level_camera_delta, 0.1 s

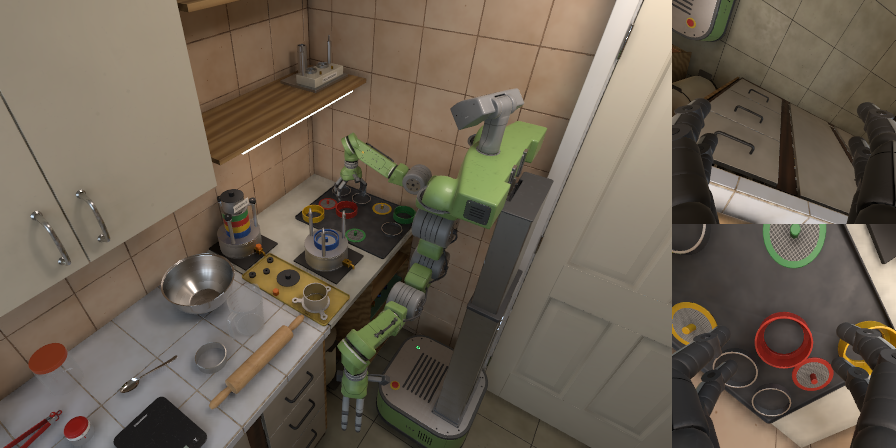R 67 1072 1521, 0 100 -1, -95 0 -33, 95, tips 18 -56 147, 18 55 147, -18 55 147, -18 -55 147. L 52 1121 580, 0 100 0, -13 0 -99, 126, tips 18 74 147, 18 -74 147, -18 -74 147, -18 74 147. Base. Camera 1221, 0 63 77, 100 0 0

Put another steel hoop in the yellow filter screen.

R518523546500513500501t500500500m500500500r500500500 L500500500500500500500 B500500500
